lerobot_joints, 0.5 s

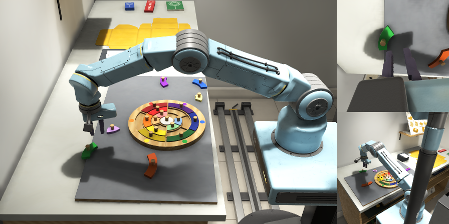R joints -9 60 -19 59 -2 74 42, 731 11 95, 0 1 -100, -95 -32 0, 21. Torso joints 520. Base. Camera 468 958 859, 2 -81 -58, -100 -2 0
{"j1.pos": -9.0, "j2.pos": 60.2, "j3.pos": -18.7, "j4.pos": 59.4, "j5.pos": -2.0, "j6.pos": 74.3, "j7.pos": 41.5, "grip.pos": 29, "t1.pos": 520.2, "forward.pos": 0.0, "left.pos": 0.0, "turn_left.pos": 0.0}

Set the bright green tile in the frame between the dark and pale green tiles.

{"j1.pos": -8.1, "j2.pos": 68.6, "j3.pos": -18.6, "j4.pos": 44.3, "j5.pos": -4.5, "j6.pos": 81.7, "j7.pos": 40.8, "grip.pos": 29, "t1.pos": 520.2, "forward.pos": 0.0, "left.pos": -0.1, "turn_left.pos": 0.0}
